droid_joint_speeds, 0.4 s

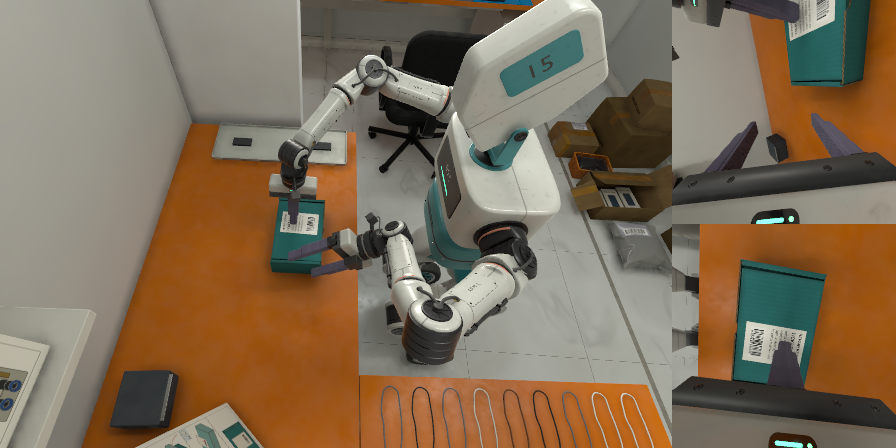R joints 109 8 -121 70 -59 66 -37, 544 -20 842, 3 11 -99, 100 -2 3, 0. L joints 119 39 -129 140 -148 80 27, 498 172 921, 85 4 -53, -53 0 -85, 100. Torso joints 267. Base. Camera 461 603 1793, -4 -54 -84, -100 -1 5

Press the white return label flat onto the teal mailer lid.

[0.00, 0.03, -0.03, 0.16, -0.06, -0.10, 0.11, 1.00, 0.00, 0.00, 0.00, 0.00, 0.00, 0.00, 0.00, 0.22, 0.000, 0.000, 0.000, 0.000]
